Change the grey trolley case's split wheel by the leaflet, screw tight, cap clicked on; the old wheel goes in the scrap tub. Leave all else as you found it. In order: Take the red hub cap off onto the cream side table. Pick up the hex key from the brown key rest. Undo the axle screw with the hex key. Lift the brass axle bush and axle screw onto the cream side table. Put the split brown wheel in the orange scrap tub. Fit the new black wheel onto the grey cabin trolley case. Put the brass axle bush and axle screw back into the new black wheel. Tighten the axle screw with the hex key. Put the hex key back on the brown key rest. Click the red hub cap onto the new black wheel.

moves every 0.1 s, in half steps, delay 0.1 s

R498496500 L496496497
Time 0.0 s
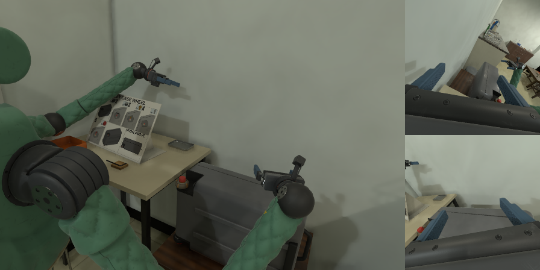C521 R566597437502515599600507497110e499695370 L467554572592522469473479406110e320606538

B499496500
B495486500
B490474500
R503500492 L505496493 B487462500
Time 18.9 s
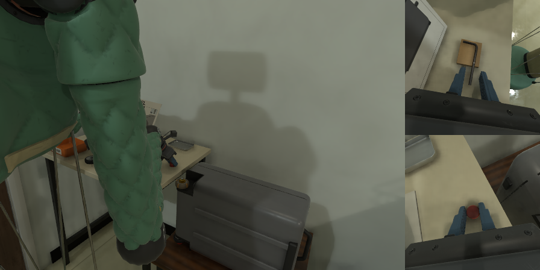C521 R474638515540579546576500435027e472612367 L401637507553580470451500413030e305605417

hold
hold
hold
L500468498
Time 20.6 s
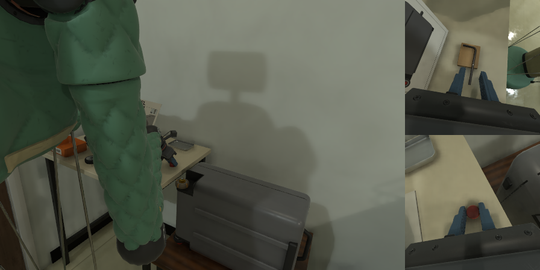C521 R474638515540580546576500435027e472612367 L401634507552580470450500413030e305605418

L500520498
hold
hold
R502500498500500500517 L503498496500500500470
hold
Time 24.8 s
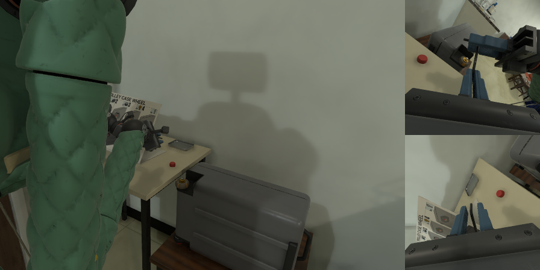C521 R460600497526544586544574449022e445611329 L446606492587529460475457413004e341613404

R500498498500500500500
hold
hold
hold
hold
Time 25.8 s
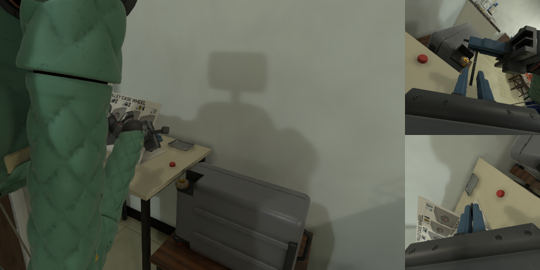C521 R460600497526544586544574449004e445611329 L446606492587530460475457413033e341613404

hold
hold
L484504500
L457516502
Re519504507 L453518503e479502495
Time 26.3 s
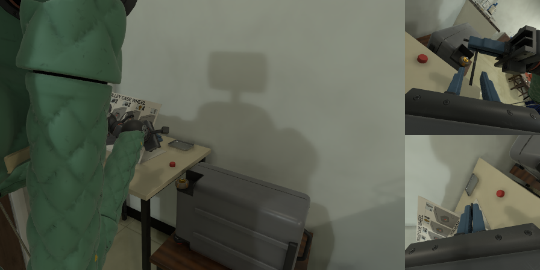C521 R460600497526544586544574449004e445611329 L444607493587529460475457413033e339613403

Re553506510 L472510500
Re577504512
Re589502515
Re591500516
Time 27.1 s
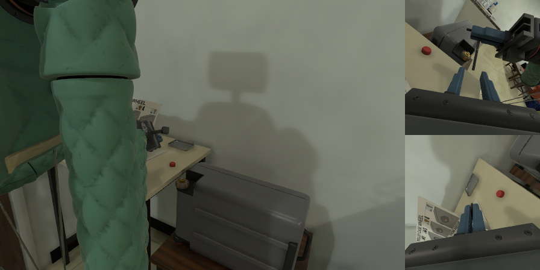C521 R460600497526543586544574449004e476611333 L439610493587530460475457413033e337613402

Re585488529
Re584484533
Re584480535
Re582478536
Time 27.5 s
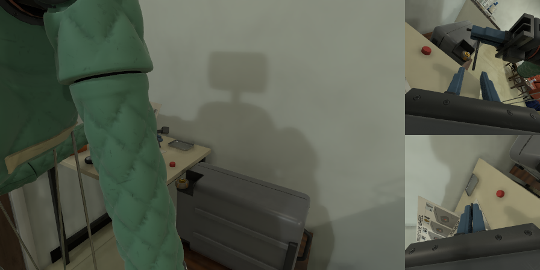C521 R460600497526543586544574449004e494608338 L439610493587530460475457413033e337613402

Re579476538
Re575476540
Re575472542
Re570470543
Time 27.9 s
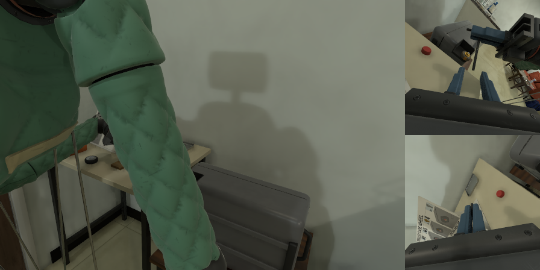C521 R460600497526543586544574449004e510603345 L439610493587530460475457413033e337613402

Re566468544
Re566466546
Re564466548
Re560464547
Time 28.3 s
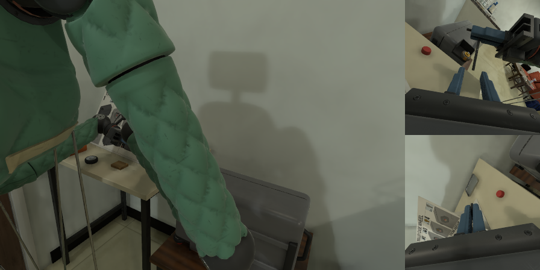C521 R461600497526543586544574449004e524596353 L439610493587530460475457413033e337613402

Re555462549
Re553460548
Re549462548
Re545462549
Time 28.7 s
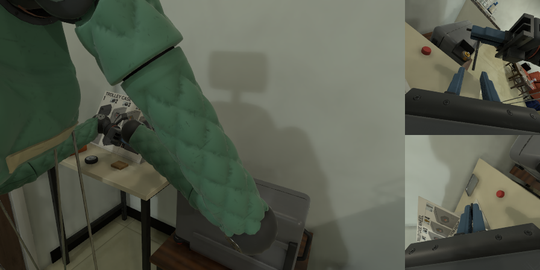C521 R461600497526543586544574450004e535588362 L439610493587530460475457413033e337613402

Re543460549
Re541458551
Re539456550
R500500498498500502500e534460545 L494500499504500501500
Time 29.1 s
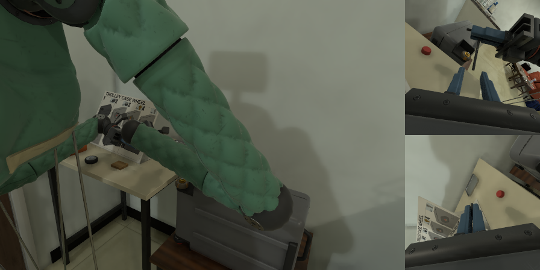C521 R461600497526543586544574450004e544579372 L439610493587530460475457413033e337613402

R507504491489502504500e524472528 L484508502513500508500
R515510484480506509500e517484509 L475514504522498515500
R522514477474510514500 L485512504530496519500
R526518474469510516500 L500508502532496519500
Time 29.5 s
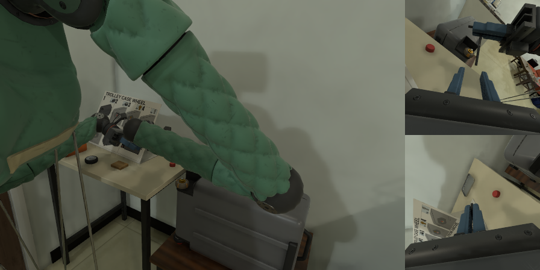C521 R463602496526550583540572444004e548575374 L436612493585538463478463410033e333613402

R528520472467510515500 L510504501531498521500
R530518474467510515500 L509502505531498521500
R528518474467510517500 L509502505531498521500
R526516472467510515500 L508502503530498519500
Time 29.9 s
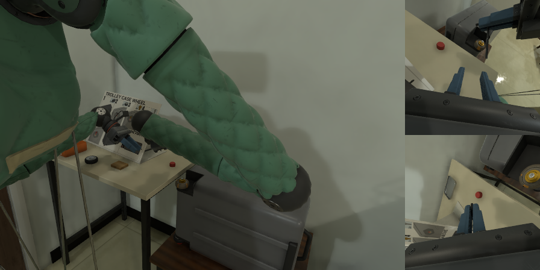C521 R470607490524573564526559424004e552572372 L438614494578559478484485402033e328612404

R527516470467510515500 L506500503526498516500
R525516471467510515500 L502498502519498511500
R525516471467510515500 L500498500509498505500
R526514472467510517500
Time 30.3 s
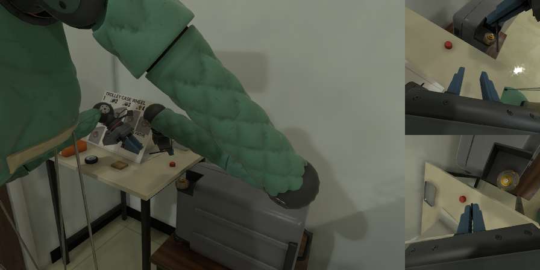C521 R476611484518588544513542410004e555569371 L439614495571570490486500401033e326612405

R527514470467510517500e514484500 L498498498500500500500
R525514469467510515500e521474509
R525514471467510515500e519476509
R524514473469510516500
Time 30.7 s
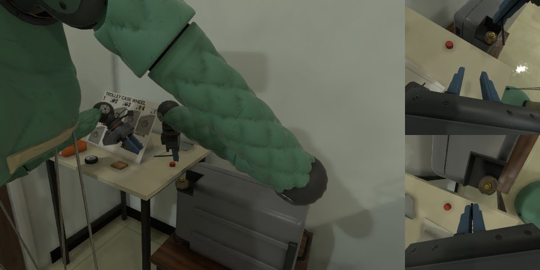C521 R482615477509597520502520402004e559564371 L440614495571570490487500401033e326612405

R522522475472510514500
R518530476476508511500
R508538485487504506500
R501538494495502503500
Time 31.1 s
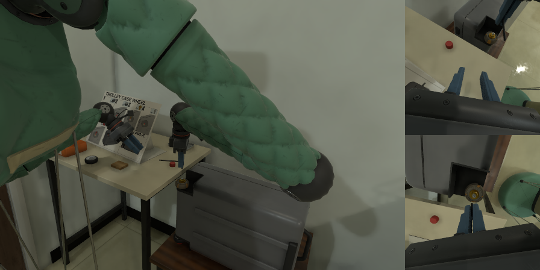C521 R486620473500600501495501400004e559564370 L439614495571570490487500401033e326612405

R498522498
hold
R498498500
hold
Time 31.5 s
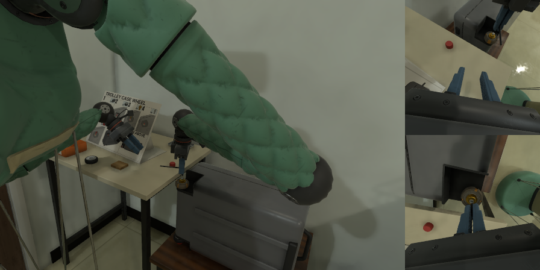C521 R486625472499600500495500400004e559565369 L439614495571570490487500401033e326612405

hold
hold
R496496499 L496498499
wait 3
R498502500500494500500
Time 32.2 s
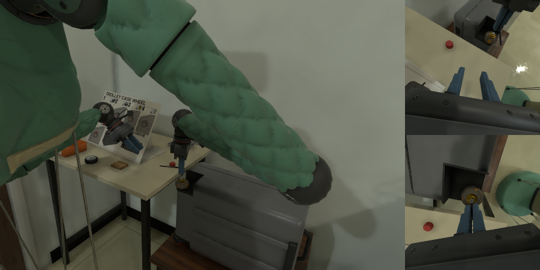C521 R486625472499600501495501400004e559565369 L439614495571570490487500401033e326612405

R498508500500490500500
R498512500
R498510500
R498508498500496500500
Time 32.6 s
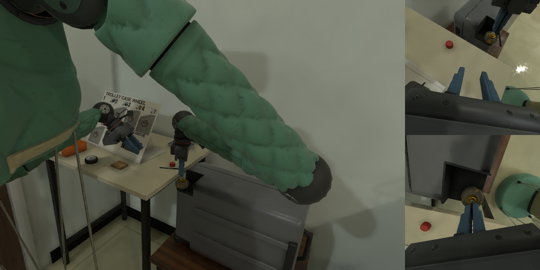C521 R486627473499600500499500400004e559565370 L439614495571570490487500401033e326612405

R498506498500494498500
R498506498500490498500
R498508498500486500500
hold
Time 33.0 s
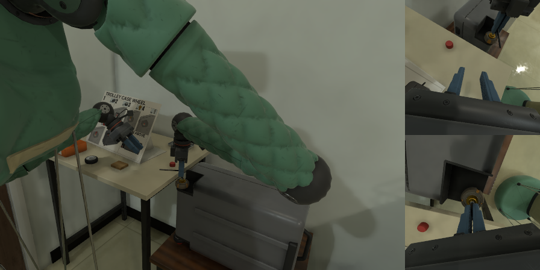C521 R486628473500600501505501400004e559565370 L439614495571570490487500401033e326612405

R498508498498496500500
hold
hold
R498496498500504500500
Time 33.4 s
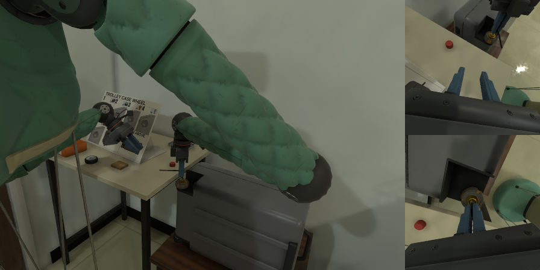C521 R486628473500600500508500400004e559565371 L439614495571570490487500401033e326612405

R498486498500510500500
R498478500
R498476500
R496484497
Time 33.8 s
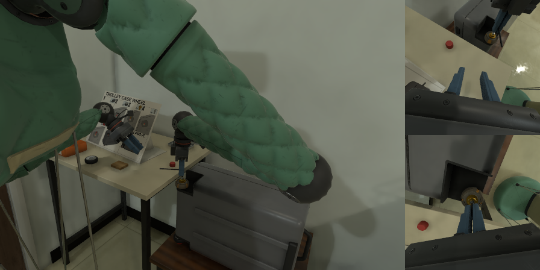C521 R486626473499600500504500400004e559565370 L439614495571570490487500401033e326612405

R496492497
hold
hold
R498504498
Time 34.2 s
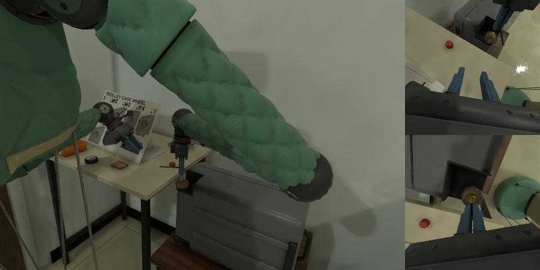C521 R486625473499600500504500400004e559564371 L439614495571570490487500401033e326612405

R498512498
R498514498
R498510498
R498508498502498500500
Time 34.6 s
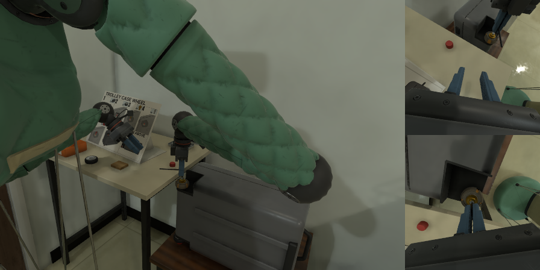C521 R486628472499600500504500400004e559565370 L439614495571570490487500401033e326612405

R498506500502496500500
R498506500500490500500
R496506497500486500500
R496502497500490500500
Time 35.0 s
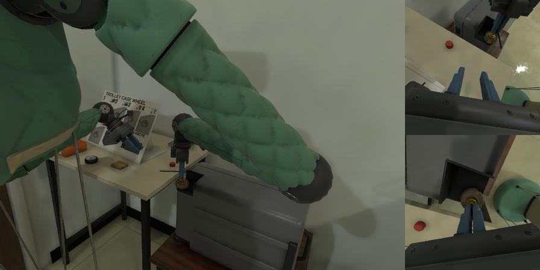C521 R486629472500600500510500401004e559564370 L439614495571570490487500401033e326612405

R496502497
hold
hold
R497500495500454500500
R499498496500410500500
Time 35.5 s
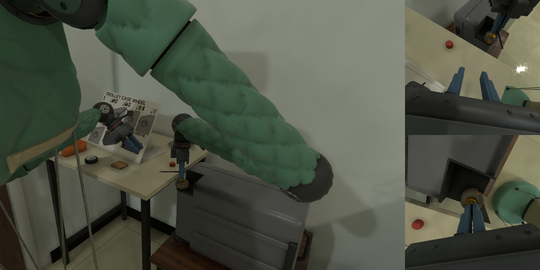C521 R486629472500600500514500401004e560563371 L439614495571570490487500401033e326612405

R499498494500386500500
R501498496500386500500
R501498496500404500500
R500498498500430500500
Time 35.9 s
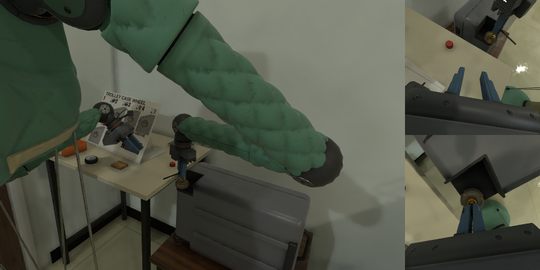C521 R487629472500600500582500442004e566554376 L439614495571570490487500401033e326612405

R498498498500462500500
hold
hold
R498498498500500500540
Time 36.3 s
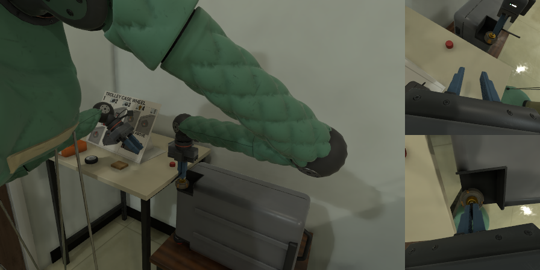C521 R487629471500600500593500463004e567552377 L439614495571570490487500401033e326612405

R498498498500500500540
R496498499500500500540
R496498499500500500540
R498498500500500500532
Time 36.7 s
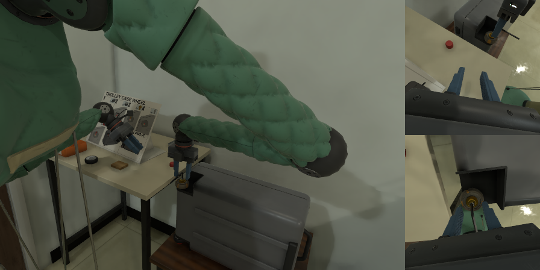C521 R487629471500600500593500463057e567552377 L439614495571570490487500401033e326612405

hold
R499496496
R492492485500504500500
R486490470502508500500
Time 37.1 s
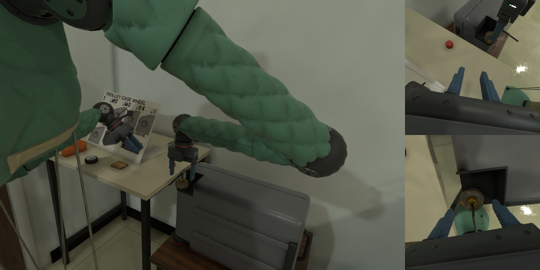C521 R487629471500600500593500463080e567552376 L439614495571570490487500401033e326612405

R492492446502510500500
R503494428500510498500
R518496432500510498500
R532498446500510500500
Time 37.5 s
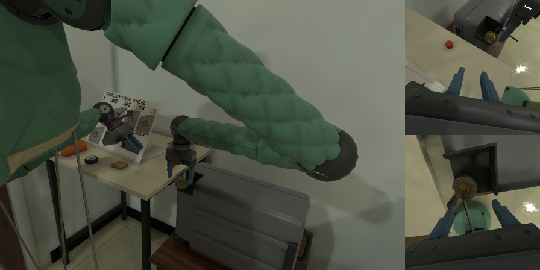C521 R486628459500600500590500457080e571549367 L439614495571570490487500401033e326612405

R552498463500510500500
R570498478498510500500
R580498504498512500500
R584498531500514500500
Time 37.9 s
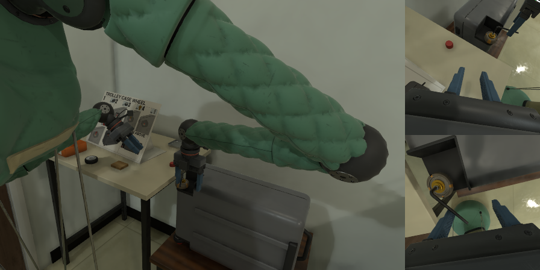C521 R499628453500600500586500450080e576541358 L439614495571570490487500401033e326612405

R562496562500516500500
R538494585500516500500
R496496592500514500500
R461496587500514498500
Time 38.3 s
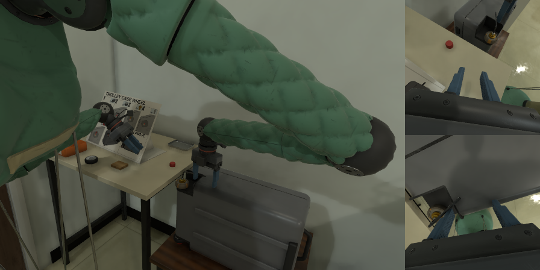C521 R511628464499600500581500441080e576541362 L439614495571570490487500401033e326612405

R423496567500516498500
R404494536502516500500
R397496497502514500500
R400496463500514498500
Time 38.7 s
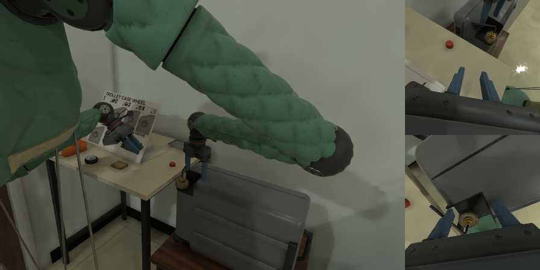C521 R495628479499600500573501432079e566553377 L439614495571570490486500401033e326612405

R420496427500516498500
R447498407500516500500
R487500395500514500500
R523498402500514500500
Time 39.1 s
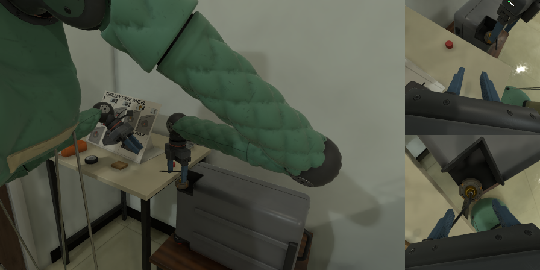C521 R480628463500600500565500424080e566556369 L439614495571570490486500401033e326612405

R558498422500514502500
R581498447500516502500
R591498487500516500500
R588498521498516500500
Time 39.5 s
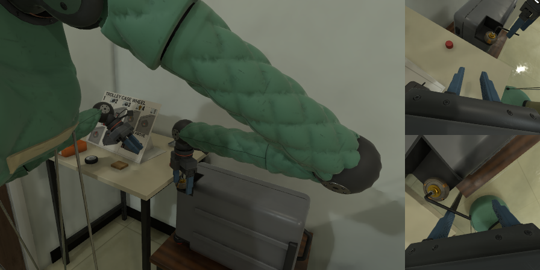C521 R494628449499600501556501417080e574545354 L439614495571570490487500401033e326612405

R568496559498514500500
R542496583500514500500
R502496595500514498500
R468496592500516498500
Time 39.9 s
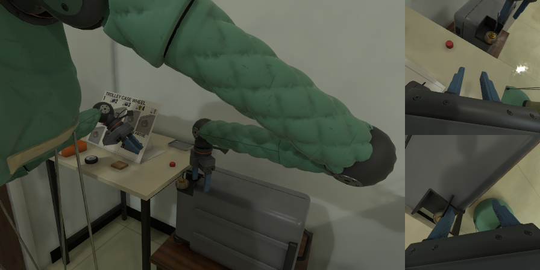C521 R507628462499600500546500411080e573547361 L439614495571570490487500401033e326612405

R432496573500516500500
R408496547500514500500
R396494509502514498500
R395496474502516498500
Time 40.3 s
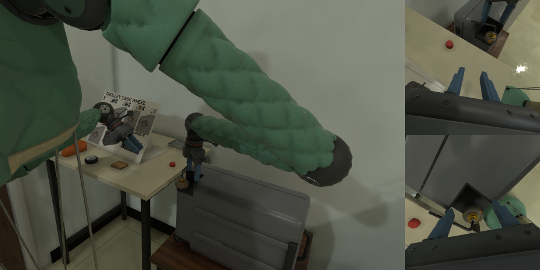C521 R495628475499600499538500407079e566555373 L439614495571570490486500401033e326612405

R410496438500516500500e472542488
R438498414500514500500
R477498399500514500500
R513498401500514500500
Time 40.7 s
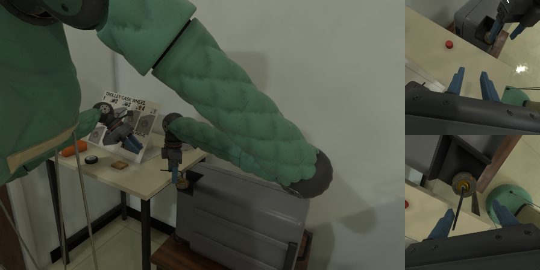C521 R476628462500600500526500403080e561563367 L439614495571570490486500401033e326612405

R549498414500516500500
R574498440500516500500
R588498481500516500500
R588498517498514500500
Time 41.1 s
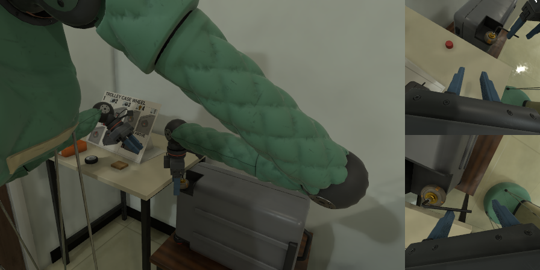C521 R485628448500600501516501401080e568555354 L439614495571570490487500401033e326612405

R575498554498514500500
R550498572500514500500
R525496552
R507496519500504500500
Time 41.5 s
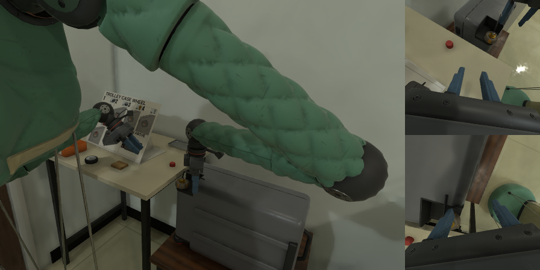C521 R502628458499600500504500400080e571551355 L439614496571570490487500401033e326612405

hold
hold
R498496498
hold
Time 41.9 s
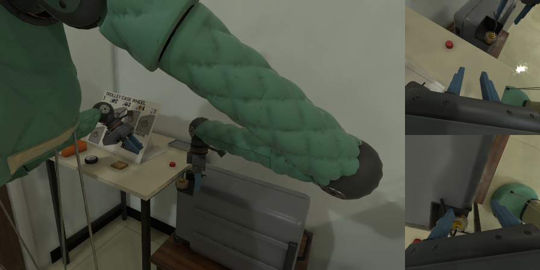C521 R503628459499600500504500400080e571551355 L439614495571570490487500401033e326612405

hold
R484498542500506498500
R466496580500512498500
R435496583500514500500
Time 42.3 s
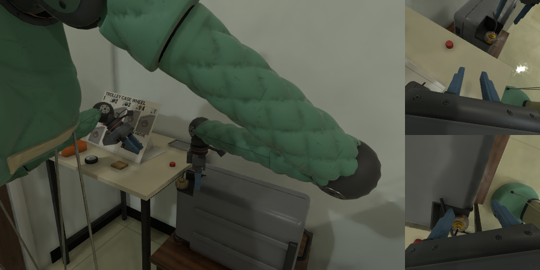C521 R501628465500600500501500400080e567556363 L439614495571570490487500401033e326612405

R414496560500516500500
R398496521500516500500
R393494484502514500500
R405496445502514500500
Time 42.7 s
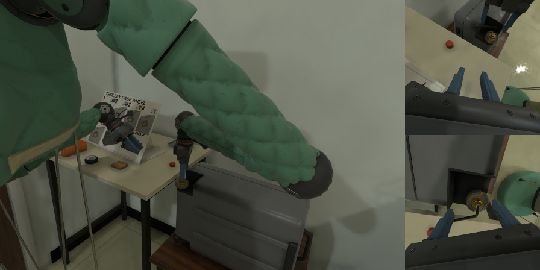C521 R483628475499600500489500401080e556567373 L439614496571570490486500401033e326612405

R433498421500514498500
R468498404500516500500
R503498401500516500500
R541498415500514500500
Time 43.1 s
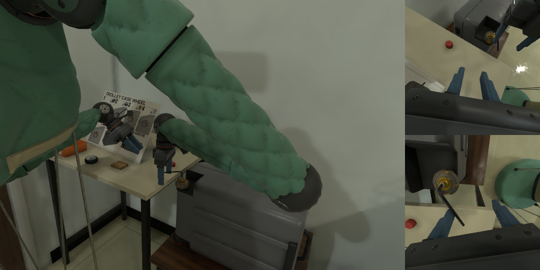C521 R471627458500600501478501402080e557569362 L439614495571570490486500401033e326612405

R568498435498514500500
R587498475500516500500
R590498509500516500500
R580498548500514500500
